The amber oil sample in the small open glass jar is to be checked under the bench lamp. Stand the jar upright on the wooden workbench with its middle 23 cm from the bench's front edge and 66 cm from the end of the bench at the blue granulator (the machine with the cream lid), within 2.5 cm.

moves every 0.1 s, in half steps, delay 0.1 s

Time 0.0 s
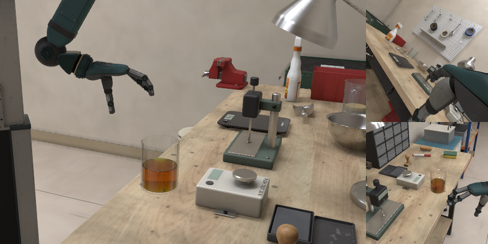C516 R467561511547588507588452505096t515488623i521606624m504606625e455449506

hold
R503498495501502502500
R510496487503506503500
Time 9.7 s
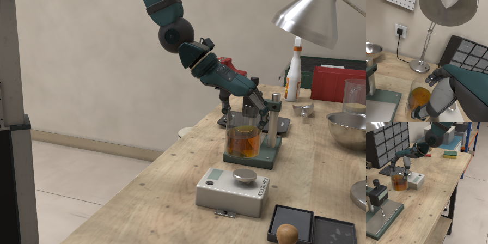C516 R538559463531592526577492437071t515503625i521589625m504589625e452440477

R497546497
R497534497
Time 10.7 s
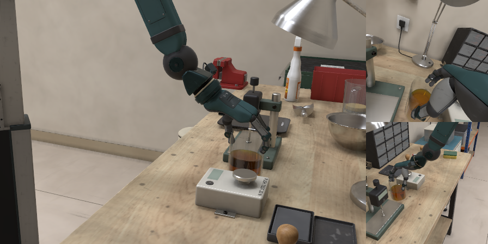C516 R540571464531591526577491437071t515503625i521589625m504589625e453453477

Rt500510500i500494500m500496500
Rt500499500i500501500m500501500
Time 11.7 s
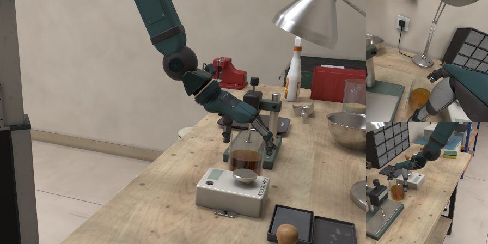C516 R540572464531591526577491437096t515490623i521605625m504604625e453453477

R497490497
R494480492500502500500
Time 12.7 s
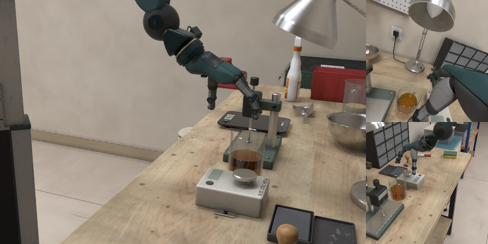C516 R527549459532592523575490435096t515488623i521605625m504606625e448426474

R459474511
R475484508
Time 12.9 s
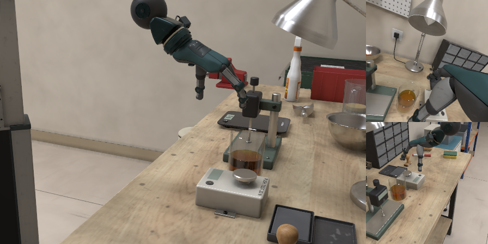C516 R521544461532592523575491435096t515488623i521605625m504606625e446420475

R488492505
hold
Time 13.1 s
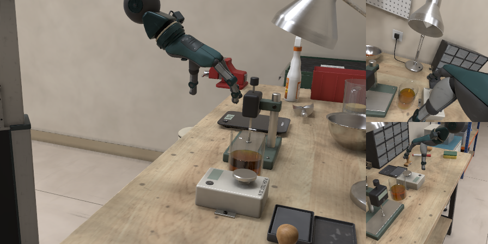C516 R518542461531592523575491434096t515488623i521605625m504606625e445417475

hold
hold
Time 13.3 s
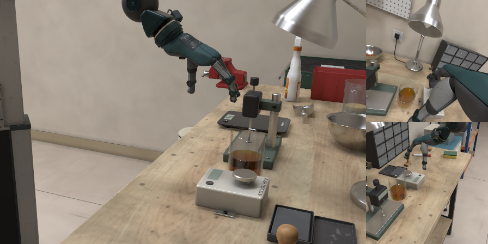C516 R517542461531592523575491435096t515488623i521605625m504606625e445416475

hold
hold
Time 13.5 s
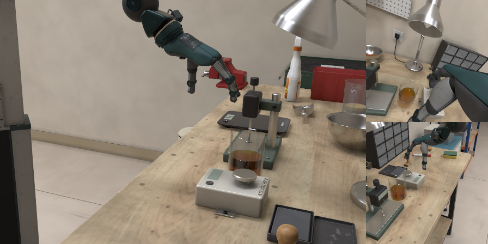C516 R518542462531592523575491435096t515488623i521605625m504606625e445416475

hold
hold
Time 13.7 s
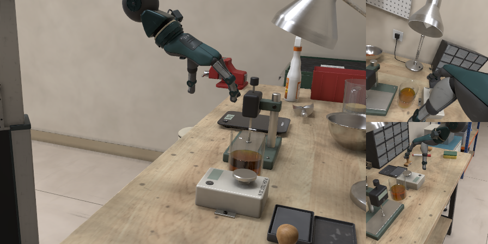C516 R518542462531592523575491435096t515488623i521605625m504606625e445416475

R500500500
hold
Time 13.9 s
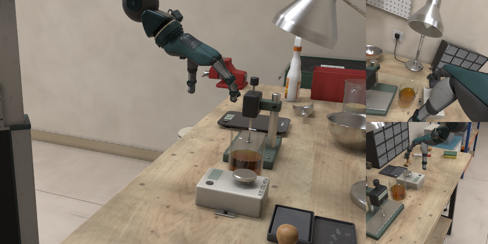C516 R518542462531592523575491435096t515488623i521605625m504606625e445416475

hold
hold
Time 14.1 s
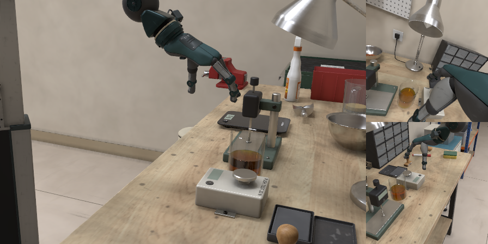C516 R518542462531592523575491435096t515488623i521605625m504606625e445416475

hold
hold
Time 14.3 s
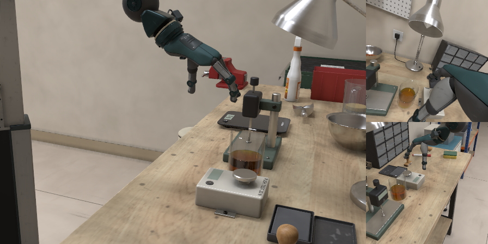C516 R518542462531592523575491435096t515488623i521605625m504606625e445416475

hold
hold
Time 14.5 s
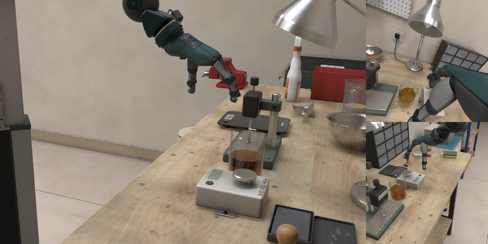C516 R518542462531592523575491435096t515488623i521605625m504606625e445416475

done
